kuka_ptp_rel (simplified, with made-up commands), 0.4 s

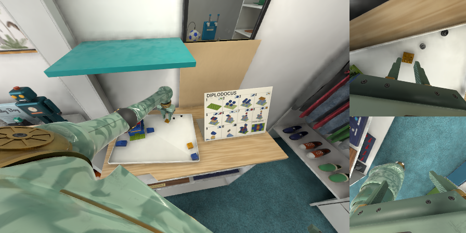R joints -15 -2 19 118 141 123 119, 246 -329 -4, 0 0 -100, 0 -100 0, 110. L joints 50 25 -30 46 70 -100 38, 554 370 44, 0 -1 -100, 10 -99 1, 34. Torso joints 410. Base. Head 31 47. Camera 111 41 647, 58 35 -73, 51 -86 0

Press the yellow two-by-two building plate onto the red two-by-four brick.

L: PTP_REL {A1 1.22, A2 -1.75, A3 -0.79, A4 -6.04, A5 -2.31, A6 5.10, A7 -4.14}
